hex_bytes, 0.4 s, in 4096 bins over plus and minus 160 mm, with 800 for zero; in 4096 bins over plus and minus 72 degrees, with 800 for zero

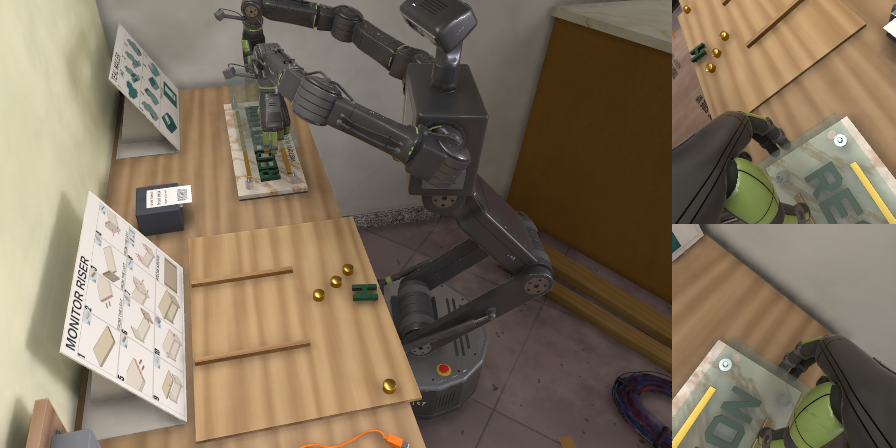R -272 822 1754, 5 93 -36, -21 36 91, 60, tips 15 9 124, 23 84 125, 6 84 125, -10 40 66, -21 39 60. L -175 820 1316, -10 94 32, -22 -34 92, 60, tips 15 -9 125, 24 -84 125, 6 -84 125, -10 -40 66, -21 -39 59. Base. Camera 984, 1 65 76, 100 -1 0

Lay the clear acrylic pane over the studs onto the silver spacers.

7F089D99D8028037FC86C8008008008008008008008008008008008008008008007F676E99E80080080087F800800800800800800800800800800800800800800800800800800
